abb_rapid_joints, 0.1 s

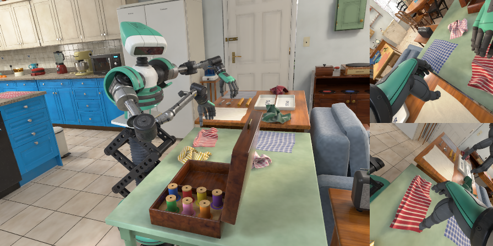R joints 59 37 -54 117 79 -78 -24, 399 -6 121, 1 -1 -100, 1 100 -1, 96, tips 15 -12 123, 21 105 124, 4 106 125, -12 105 122, -28 101 104. L joints 85 76 -65 123 82 -66 18, 477 220 210, 0 0 -100, -87 50 0, 60, tips 15 -9 125, 21 -84 125, 4 -84 125, -12 -84 122, -28 -87 109. Torso joints 219. Base. Camera 812 -1269 564, -37 87 -32, 93 36 -9
T_ROB_R: MoveAbsJ [59.1,36.9,-53.5,116.9,79.4,-77.8,-23.7], vmax, fine, tool0;
T_ROB_R: g_MoveTo 96.0;
T_ROB_R: Set_thumb [15.0,-11.7,123.1];
T_ROB_R: Set_index [21.3,105.2,124.2];
T_ROB_R: Set_middle [4.0,106.0,125.1];
T_ROB_R: Set_ring [-12.2,104.9,121.7];
T_ROB_R: Set_little [-27.7,100.6,104.2];
T_ROB_L: MoveAbsJ [84.5,75.9,-65.5,122.9,82.1,-65.6,17.8], vmax, fine, tool0;
T_ROB_L: g_MoveTo 59.8;
T_ROB_L: Set_thumb [15.0,-9.4,124.6];
T_ROB_L: Set_index [21.4,-84.1,125.4];
T_ROB_L: Set_middle [3.7,-84.3,125.4];
T_ROB_L: Set_ring [-12.3,-84.4,121.8];
T_ROB_L: Set_little [-27.6,-86.9,109.2];
Set_torso [219.1];
Set_base [0.0,0.0,0.0];

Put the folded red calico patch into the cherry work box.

T_ROB_R: MoveAbsJ [58.6,35.7,-54.6,115.7,78.7,-77.2,-25.1], vmax, fine, tool0;
T_ROB_R: g_MoveTo 79.2;
T_ROB_R: Set_thumb [15.0,2.3,124.3];
T_ROB_R: Set_index [21.3,91.1,125.3];
T_ROB_R: Set_middle [4.0,95.7,125.1];
T_ROB_R: Set_ring [-12.2,94.2,121.8];
T_ROB_R: Set_little [-27.8,93.7,107.4];
T_ROB_L: g_MoveTo 59.6;
T_ROB_L: Set_thumb [15.0,-9.5,124.7];
T_ROB_L: Set_index [21.4,-84.3,125.3];
T_ROB_L: Set_middle [3.7,-84.5,125.4];
T_ROB_L: Set_ring [-12.3,-84.6,121.8];
T_ROB_L: Set_little [-27.5,-87.2,109.2];
Set_base [0.0,-0.1,0.0];
